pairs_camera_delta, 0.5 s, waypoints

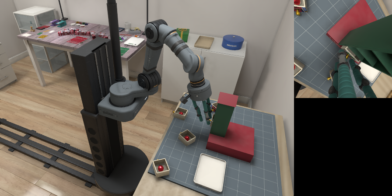R 289 101 998, 32 82 47, 86 -5 -50, 36. Base. Camera 804, 0 -79 -61

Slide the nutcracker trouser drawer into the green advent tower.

position x=+7 y=+2 z=-2 rotation rx=-0.1 ry=+0.1 rz=-0.1
